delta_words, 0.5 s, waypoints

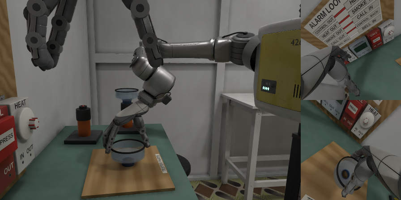R -68 275 632, 1 100 0, -98 1 -21, 104, tips 9 -11 132, 25 114 134, 6 113 135, -11 112 131. L -55 -1 259, 0 100 0, 98 0 22, 104, tips 9 10 133, 25 -112 135, 7 -113 135, -11 -113 131. Base. Camera 347, 0 19 98, 100 -1 0

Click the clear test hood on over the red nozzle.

R right 1 down 4 tipaway 0 close 12t500520504i499489503m500493501r500497500 L right 0 tipaway 0 B500500500
